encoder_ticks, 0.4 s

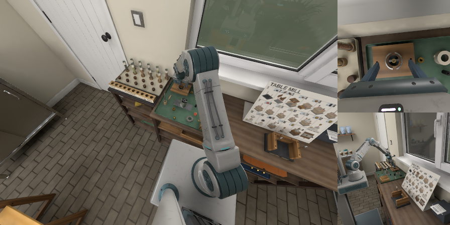R joints -36 52 -7 83 -12 29 47, 640 310 80, 33 -2 -94, -7 -100 0, 82. Torso joints 540. Base. Camera -14 174 754, 47 18 -87, 35 -94 0
1634,2644,1968,2995,1907,2382,2578,82,540,0,0,2048

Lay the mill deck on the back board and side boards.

1639,2669,1970,2981,1907,2370,2573,82,540,0,0,2048
